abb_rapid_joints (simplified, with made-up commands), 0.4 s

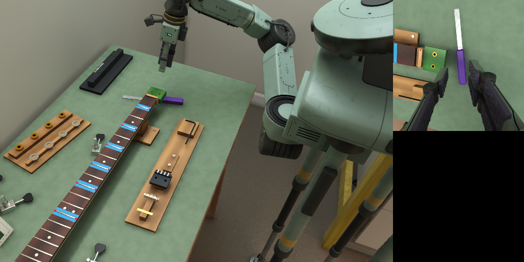R joints 74 107 -61 101 -62 103 25, 653 -117 1062, 10 15 -98, 23 -97 -13, 32. Torso joints 608. Base. Camera 235 775 1750, 21 -67 -71, -92 -38 9
MoveAbsJ [74.5,106.6,-61.0,101.2,-62.4,103.5,24.5], v10, fine, tool0;
g_MoveTo 32.0;
Set_torso [608.1];
Set_base [0.0,0.0,0.0];

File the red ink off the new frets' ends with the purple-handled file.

MoveAbsJ [80.1,98.9,-67.5,111.7,-67.4,92.9,20.1], v300, fine, tool0;
Set_base [-0.2,0.0,0.0];
